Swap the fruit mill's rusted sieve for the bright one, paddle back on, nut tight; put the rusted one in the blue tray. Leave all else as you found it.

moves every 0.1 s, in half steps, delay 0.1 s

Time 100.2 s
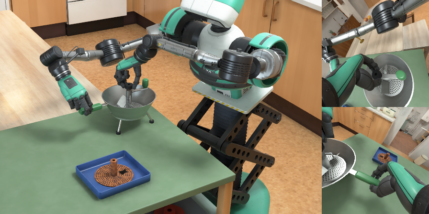C528 R441729672522596516559500419019t515528624i524562626m507562625r490542556l478542551e456705749 L478716700500600499583500444023t515473624i524436626m507434625r490457556l478459551e563672633

Rt501520494m499492497r500501500 L497506497500598500500
L496504499501604498500
L496504499503608499500
L496506500502608501500t499488497i498508497m500505498e429508575
L496506500500608500500t499496499i499503499m500502499e429484590
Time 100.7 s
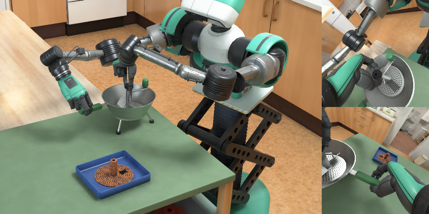C528 R441729672522596516559500419019t514528624i524562626m506562625r490543556l478542551e456705749 L477716700500600500503500400024t518474624i524436626m507434625r490457556l478459551e547684645

L497504503500592500500t499500500i500499500m500499500
L497502501498516499500t499502500m500499500e489494517
L498500499498436499500t499502500i500499500m500497500
L504498495498398499500t499501500i500499500m500497500e567492413
L506498496500388500500t499505500i499494500m500494501r500501501l500501501
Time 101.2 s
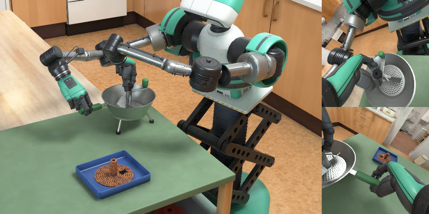C528 R441729672522596516559500419019t515528624i524562626m506562625r490543556l478542551e456705749 L477717700499600499488499401029t517476624i525432626m507432624r490457556l478459551e548681644

L504498500500388500500t499505500i499490499m500493501r500501502l500501504e577464432
L504498501502390501500t498504500r500502506l500501503
L504498501502398501500i500497500m499497500r500501504l501501506e555426477
L504498501502406501500i500501500r500503504l501501504
L504498501500410500500r500502503l501501504e524406520
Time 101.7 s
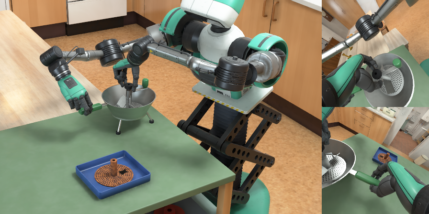C528 R441729672522596516559500419019t515528624i524562626m506562625r490543556l478542551e456705749 L478717699500600499577499436042t515481624i524423625m506425625r490459561l478460557e564665634

L504500501500410500500r500501503
L502500501500410500500
L502500501498402499500r500500502e480430567
L501500503498392499500t500497500i500502500m500503500r500499502
L501500503496388499500t500495500i500504500m500505500
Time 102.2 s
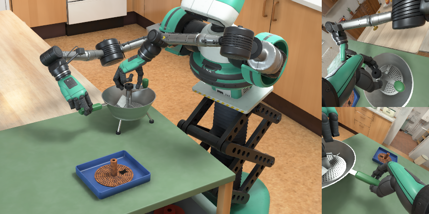C528 R441729672522596516559500419019t515528624i524562626m506562625r490543556l478542551e456705749 L478717700500600501598499519042t515481624i524425625m506425625r490461565l479461559e561646649

L499496502496388499500t500495500i500504500m500505500e434504573
L500498504498388499500t500495500i500504500m500505500e422552551
L500500504498396499500t500496500i500504500m500505500e421582537
L501500503496436499500t500496500i500504500m500505500
L502500501497476497500t500496500i500504500m500501500e480524513
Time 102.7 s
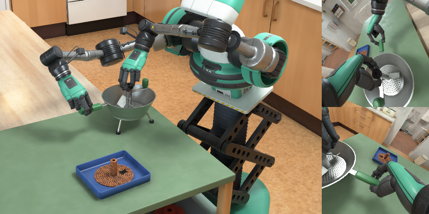C528 R441729672522596516559500419019t515528624i524562626m506562625r490543556l478542551e456705749 L478716700499600501539500592028t515475625i524431625m506432626r490460566l479461559e545655662

L504500501t499500500i500505500
Lt500496499i500501500m500503499
L502500501500508500500t500491498i499504499m500506498r500499498l500500498
L504502501502546501500t501486496i498506498m500508497r500500497
L504502501503588499500t501488497m500506498r500500497l501500497e536526422
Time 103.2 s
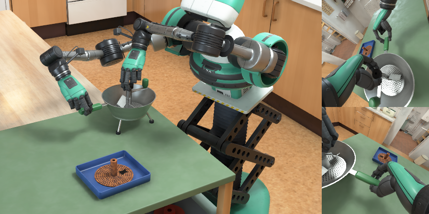C528 R441729672522596516559500419019t515528624i524562626m506562625r490543556l478542551e456705749 L478716700500600500541500591025t516473624i524432626m506433625r490459565l479461558e546656659

L503502499503608499500i499507498m500507498r500500497
L503502499502612501500t500488497i499509498r500500497l501499497
L502500501502612501500t499486496m500508497r500500497e559536422
L502500501502610501500t499485496i499509498r500500497l500500498
L501500503502606501500m500509497r500500497l500500498
